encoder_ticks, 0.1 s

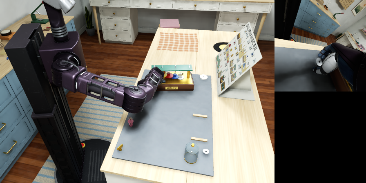R joints 79 30 -97 96 112 -60 -66, 417 -1 901, 0 0 -100, -53 85 0, 37, tips 13 14 104, 18 64 106, 3 64 105, -11 65 102, -23 66 92. Torso joints 682. Base. Camera 346 -948 1704, 3 77 -64, 100 -8 -5
2944,2388,949,3141,3324,1362,1293,37,13,14,104,18,64,106,3,64,105,-11,65,102,-23,66,92,682,0,0,2048

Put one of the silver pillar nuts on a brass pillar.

2943,2388,948,3142,3322,1363,1293,27,13,19,104,18,58,106,3,59,105,-11,60,102,-23,62,92,682,0,0,2048
